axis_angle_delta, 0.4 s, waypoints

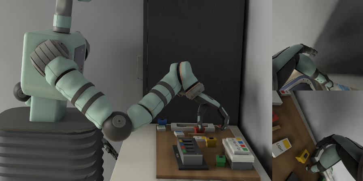R 581 -204 935, 3 -34 -94, 100 7 1, 57, tips 13 4 104, 18 74 105, 4 74 105. L 200 216 673, 63 -58 -51, -28 -79 54, 81, tips 13 10 103, 18 -89 104, 3 -89 105. Base. Camera 417 -1433 1301, -7 98 -20, 100 7 0

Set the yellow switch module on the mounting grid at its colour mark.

right position: -0.1 0.1 -2.7; rotation: -0.99 -0.07 -0.11 0.5; gripper: 4.2; thumb: 0.0 0.9 0.0; index: 0.0 -0.8 0.0; middle: 0.0 -0.8 0.0
left position: -0.1 0.0 0.0; rotation: -0.33 -0.94 0.09 0.6
base: 0.1 0.1 -0.1
